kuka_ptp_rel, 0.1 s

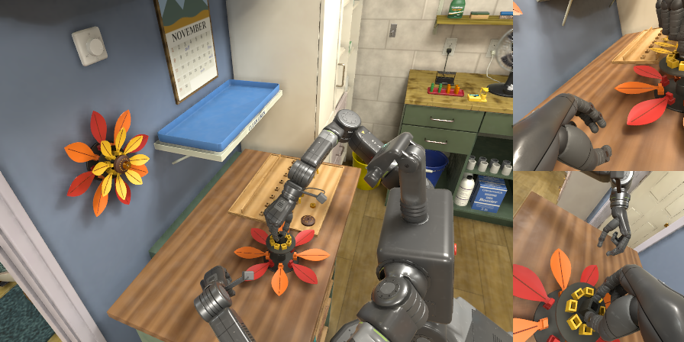R joints 130 27 -102 112 97 -46 20, 450 40 116, 7 0 -100, 39 92 2, 7, tips 20 31 124, 19 61 126, 6 45 63, -10 43 56, -22 42 51. L joints 66 63 -39 100 102 -65 -6, 533 249 63, -8 -37 -93, -78 60 -17, 26, tips 15 -26 124, 24 -68 126, 6 -67 125, -10 -40 66, -21 -39 60. Torso joints 146. Base. Camera 145 752 920, 38 -73 -57, -90 -42 -6

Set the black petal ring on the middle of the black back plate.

R: PTP_REL {A1 -0.20, A2 -0.02, A3 -0.15, A4 0.15, A5 -0.43, A6 0.18, A7 0.26}
R: GRIP(0.0)
L: GRIP(26.5)
